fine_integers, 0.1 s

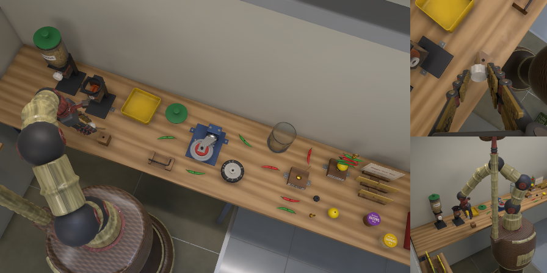R 367 255 159, 18 -22 -96, -74 -67 1, 36. Base. Camera -45 -354 1604, 37 10 -92, 41 -91 6
36734,25528,15907,27268,-12144,3924,3589,0,0,0

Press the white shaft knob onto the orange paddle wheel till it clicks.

36587,26544,15426,27095,-8297,6927,2434,-5,1,2
